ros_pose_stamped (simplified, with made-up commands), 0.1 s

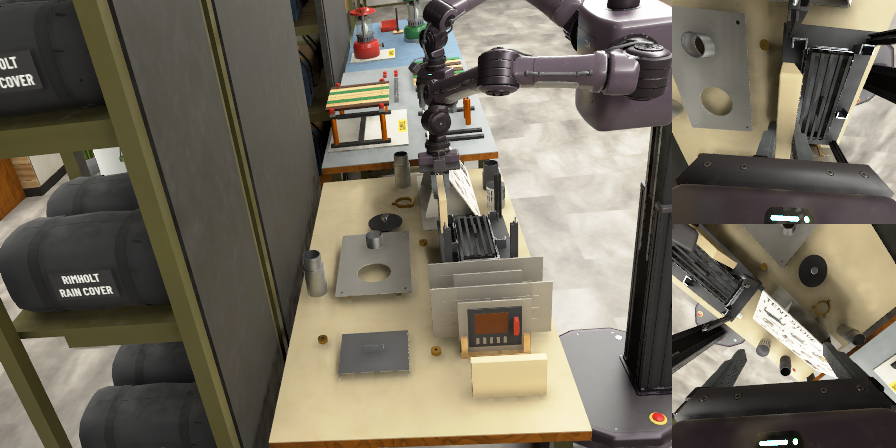R 491 -301 390, 0 0 -100, 74 -67 0, 110. L 509 -14 231, 0 14 -99, -100 1 0, 20. Base. Camera 578 1607 1061, 13 -87 -48, -99 -7 -14
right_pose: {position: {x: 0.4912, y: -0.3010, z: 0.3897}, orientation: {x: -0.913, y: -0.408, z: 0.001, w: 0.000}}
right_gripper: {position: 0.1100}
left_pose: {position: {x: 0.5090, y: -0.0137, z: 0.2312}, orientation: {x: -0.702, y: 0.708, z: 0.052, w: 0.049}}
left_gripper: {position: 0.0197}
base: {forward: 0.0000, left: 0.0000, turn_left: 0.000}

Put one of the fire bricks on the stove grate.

right_pose: {position: {x: 0.4910, y: -0.3008, z: 0.3897}, orientation: {x: -0.913, y: -0.408, z: 0.001, w: 0.001}}
left_pose: {position: {x: 0.4920, y: -0.0429, z: 0.2074}, orientation: {x: -0.702, y: 0.709, z: 0.050, w: 0.048}}
left_gripper: {position: 0.0000}
base: {forward: -0.0002, left: 0.0000, turn_left: 0.000}
